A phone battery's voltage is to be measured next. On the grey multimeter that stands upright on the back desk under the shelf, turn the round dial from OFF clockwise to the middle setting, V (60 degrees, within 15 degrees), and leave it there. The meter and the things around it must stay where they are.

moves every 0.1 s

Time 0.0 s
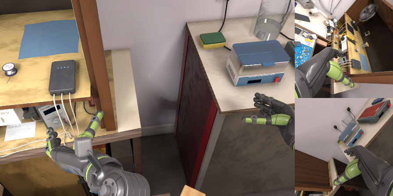C549 R571646366416519551554521582096t515488623i521606624m504606625r487607622l472604602e647690315 L460621337491519598593466515096t515512623i521394624m504394625r487393622l472396602e453654251

R501499500 L501499500
R503499500 Lm500502500
Li498500500m500519499r500511501l500502501
Li496500500m500544485r500542494l502524507
L500499499i495500500m502554462r502563467l506554496
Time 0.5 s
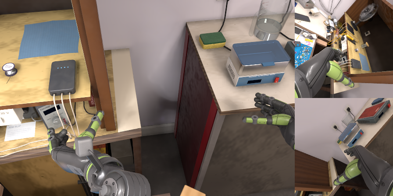C549 R572646366416519551554521582096t515488623i521606624m504606625r487607622l472604602e648690315 L460621337491519598593465515085t515512623i518395624m504429616r487425619l473412608e454655252

Lm502540457r503549448l507560468
Li498500500m502516470l505537455
Ll501510466
Lm500501494l500500486
Lt500499500i500501500m500500496r500500495l500499494
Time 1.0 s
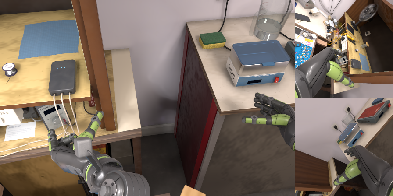C549 R571646366416519551554521582096t515488623i521606624m504606625r487607622l472604602e647690315 L460621337491519598593465515072t515512623i515395624m506456577r490460570l478462563e454655251

L498502501501500498500t500488501i500511501m500500497
L493508503502500495500t500485501i500513501
L488516506503501491500t500486501i500515501
L482524508504501488500t500487500i500514500
L478529510505501485500t500487500i500513500
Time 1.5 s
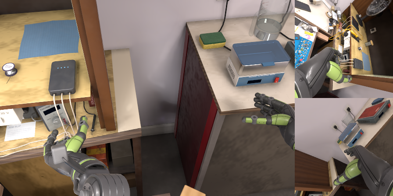C549 R571646366416519551554521582096t515488623i521606624m504606625r487607622l472604602e647690315 L453630340495515599586451512041t515492624i515416625m506456575r490460566l479461560e459667252

L476533511505501483500t500489500m500500499r500500499l500500499e521534496
L476535512505501482500t500496500r500499500l501500500e520529497
L476536513505500482500t500496500i500506500e519525500
L477535513505500482500t501485498i501517498m500500498r500499498l500499498
L478535513504501482500t500496500i500505500m500501500r500500499l500500499
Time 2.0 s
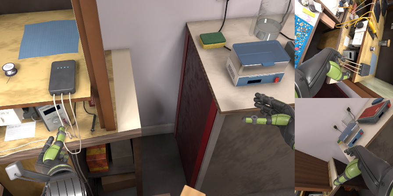C549 R572646366416519551554521582096t515488623i521606624m504606625r487607622l472604602e647690315 L439650347501507600564423505018t516477624i516432624m506456573r490459565l479460558e470682251

L478535514503501482500t499504500i499493500m500500501r500501501l500500501
L479535515503501482500t499509501i499489501
L481535516504500481500l500500501
L482535517503500481500e505504512
L482534518502500482500
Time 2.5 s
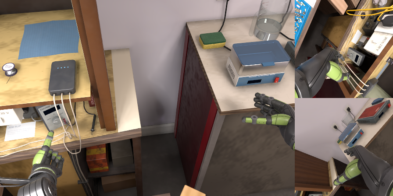C549 R571646366416519551554521582096t515488623i521606624m504606625r487607622l472604602e647690315 L428671356503500600533406499031t515485625i515422625m506456574r490460567l479461560e475688257

L483534519502500482500
L486533522503500482500
L488532524502499482500
L490529523501499483500
L494524521501499485500
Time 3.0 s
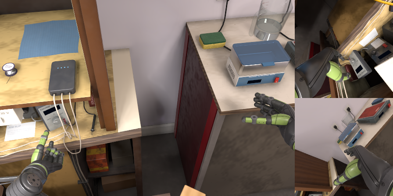C549 R571646366416519551554521582096t515488623i521606624m504606625r487607622l472604602e647690315 L420689369501495600500400495031t515485625i515422625m506456574r490460567l479461560e476685270

R501499499 L497517517501499488500
L499511513501499492500
L500506509500499495500
L501502505500500497500
L501500501
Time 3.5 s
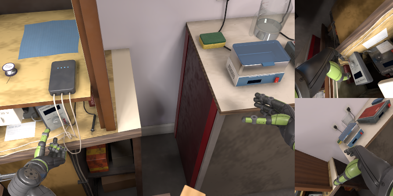C549 R571646366416519551554521582096t515488623i521606624m504606625r487607622l472604602e647690315 L419694375500494600487401494031t515485625i515422625m506456574r490460567l479461560e476682277

hold
hold
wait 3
L501496499
hold
hold
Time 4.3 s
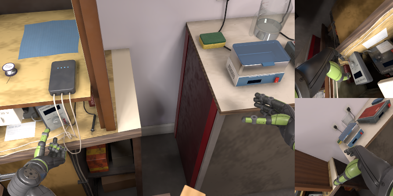C549 R571646366416519551554521582096t515488623i521606624m504606625r487607622l472604602e647690315 L419694375500494600488401494031t515485625i515422625m506456574r490460567l479461560e476682277

hold
L501505513
L500510527500499500500
L501507533
L503501530
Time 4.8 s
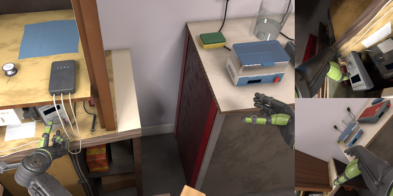C549 R571646366416519551554521581096t515488623i521606624m504606625r487607622l472604602e647690315 L419697386499494600487401494031t515485625i515422625m506456574r490460567l479461560e476677286

L503498522499500500500
L502497513
L500497505
hold
L501498499
hold
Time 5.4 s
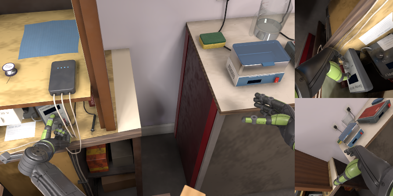C549 R571646366416519551554521582096t515488623i521606624m504606625r487607622l472604602e647690315 L420697391499495600487401495031t515485625i515422625m506456574r490460567l479461560e476672292

Lt500495500i500505500
L501499499t500492499r500500499l500500499
L500500499t500494500
L500500499t500492500i500509500
Lt500496499i500506499m500500499
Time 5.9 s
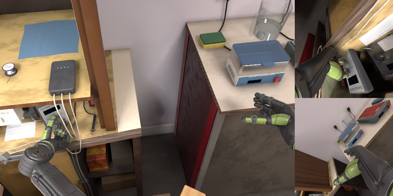C549 R571646366416519551554521582096t515488623i521606624m504606625r487607622l472604602e647690315 L419698391499495600487401495017t515476625i515430626m506456574r490460566l479461559e476671293

Lt500497500i500504500m500500501l500500501
Lt500497500i499500500m500500501
R501499499 Lt501496499i501506499m500500499l501500500
Lt501489497i502514497m500500497r500499498l501500497
Lt502483496i503520495m500500497r500500497
Lt501484496i502518495m500500497r500500497
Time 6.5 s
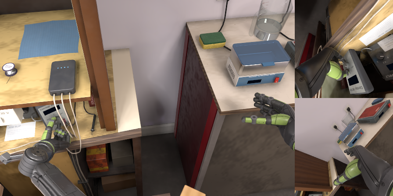C549 R571646366416519551554521582096t515488623i521606624m504606625r487607622l472604602e647690315 L419698391499495600487401495014t515473624i516432625m506456571r491460563l479461557e476671292

L501497499498500503500m500500497r500500497l500500497
L501497499496500507500t501484496i502518495m500500497r500500497
L501496499494500511500m500500497r500500497
L502496500493500514500m500500497r500500497l501499498
L502496500491500515500
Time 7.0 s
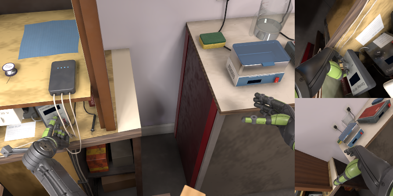C549 R571646366416519551554521582096t515488623i521606624m504606625r487607622l472604602e647690315 L420698391499505600505400505013t515473624i515432625m506456566r491460559l479460554e477673291

L502496499491500516500t501483495m500500497r499499498l500499498
L502496499491500516500
L502497499490500516500
L502497500490500516500i503519494m500499498r500499499l500499499
L502497500491500516500
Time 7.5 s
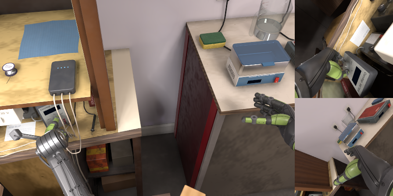C549 R571646366416519551554521582096t515488623i521606624m504606625r487607622l472604602e647690315 L420697391495523597535409523014t515473624i515432625m506456563r490459557l478459552e477674290

L502497500491500516500
L502497500491500516500r500499499
L502496500491500515500
L502497500492500513500e499497501
L502497500494500511500
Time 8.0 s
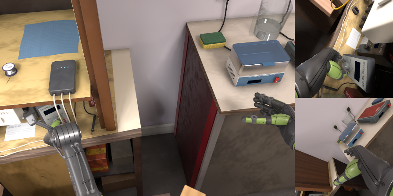C549 R571646366416519551554521582096t515488623i521606624m504606625r487607622l472604602e647690315 L420697391487536592558427537014t515473624i515433625m506455563r490458556l478458551e477674291

L502497499496500508500
L502498500498500504500
hold
hold
L501498499500501500500t502487497i502514497r500499500
Lt501496499i501505499
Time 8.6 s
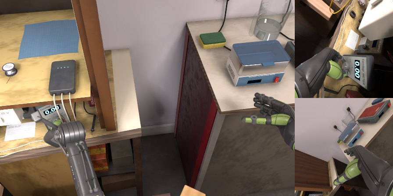C549 R571646366416519551554521582096t515488623i521606624m504606625r487607622l472604602e647690315 L420697391486538591562432538014t515473624i515432625m506455563r490458556l478458551e477674291

L501498499500500500500t500501500i500499500r500501500
Lt500503500i500497500r500501500
Lt500505500i500495500
Lt500507500i499494500m500501505r500500503l500501501
Lt500505500i499496500m500502507r500501504l500502505
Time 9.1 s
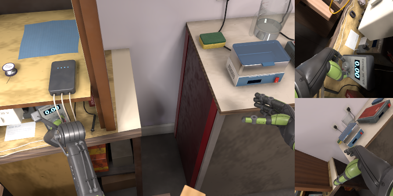C549 R571646366416519551554521582096t515488623i521606624m504606625r487607622l472604602e647690315 L420697391486538591562432539022t515479624i515427626m506456564r490459557l478459552e477674291

Lm500501509r500501507l500501504
L501498498t500503500i500498500m500500506
L501497492m500499504r500500504l500500502
L500494485
L498490474i500499500r500500502
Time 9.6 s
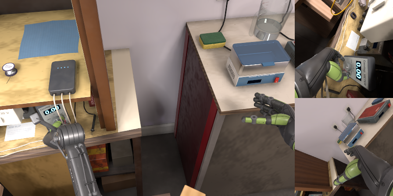C549 R571646366416519551554521582096t515488623i521606624m504606625r487607622l472604602e647690315 L420696388486538591562432539028t514483624i515423626m506456573r490460565l478460557e476676288

L496487464t500505500i500495500m500500501l500500502
L495484456t500515500i500485500
L496483453l501501502e484503456
L496484456e485499459
L496486463
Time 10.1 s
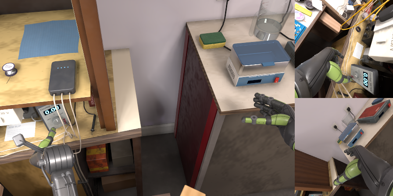C549 R571646366416519551554521582096t515488623i521606624m504606625r487607622l472604602e647690315 L417688366486538591562432538050t514497624i515409626m506456574r490460566l479461559e469678267

L497489473t501501500
L499493482
L500496491
hold
hold
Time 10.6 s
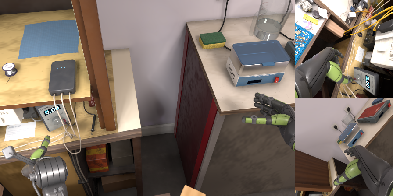C549 R571646366416519551554521582096t515488623i521606624m504606625r487607622l472604602e647690315 L416685358486538591562432538051t515498624i515408626m506456574r490460566l479461559e467678259

hold
hold
hold
L501498499
hold
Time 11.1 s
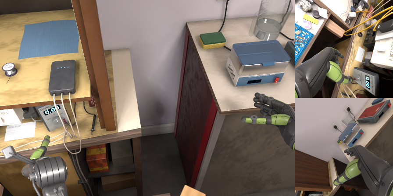C549 R571646366416519551554521582096t515488623i521606624m504606625r487607622l472604602e647690315 L416685358486538591562432538051t515498624i515408626m506456574r490460566l479461559e467678259

hold
hold
hold
hold
hold
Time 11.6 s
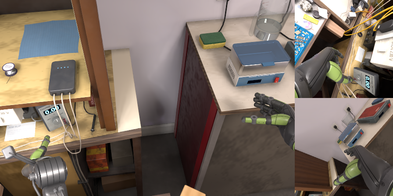C549 R571646366416519551554521582096t515488623i521606624m504606625r487607622l472604602e647690315 L416685358486538591562432538051t515498624i515408626m506456574r490460566l479461559e467678259

done
